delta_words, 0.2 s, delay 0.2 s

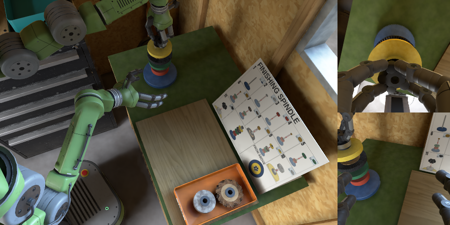R -54 834 511, 66 50 56, 65 0 -76, 116, tips 18 -66 147, 18 66 147, -18 66 147, -18 -66 147. L -20 830 729, 0 100 0, 66 0 -75, 7, tips 19 8 141, 18 -15 144, -18 -16 145, -18 27 147. Base. Camera 1073, 2 90 44, 100 -2 0

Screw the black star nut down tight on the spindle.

R near 1t500500500i500500500m500500500r500500500 L left 1 near 3 cw 1 open 35t499524506i500484503m500485502r500504500 B500500500
